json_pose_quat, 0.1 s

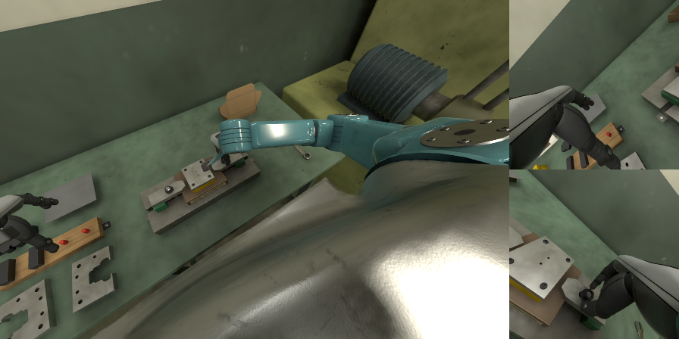R 431 -135 960, -1 -1 -100, 100 -6 -1, 15, tips 15 25 125, 15 68 126, 7 43 73. L 424 294 1051, 0 0 -100, -100 0 0, 96, tips 15 12 123, 21 -106 124, 4 -106 125. Base. Head -34 59. Camera 96 -37 1441, 42 -28 -86, -55 -83 0
{"right": {"position": [0.431, -0.135, 0.960], "rotation": [0.001, -0.728, -0.685, 0.005], "gripper": 0.015, "thumb": [0.015, 0.025, 0.125], "index": [0.015, 0.068, 0.126], "middle": [0.007, 0.043, 0.073]}, "left": {"position": [0.424, 0.294, 1.051], "rotation": [0.000, 0.707, -0.707, 0.000], "gripper": 0.096, "thumb": [0.015, 0.012, 0.123], "index": [0.021, -0.106, 0.124], "middle": [0.004, -0.106, 0.125]}, "base": [0.000, 0.000, 0.000], "head": [-0.587, 1.036]}

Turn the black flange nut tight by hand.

{"right": {"position": [0.431, -0.134, 0.961], "rotation": [0.002, -0.544, -0.839, 0.003], "index": [0.016, 0.068, 0.126], "middle": [0.007, 0.044, 0.074]}}
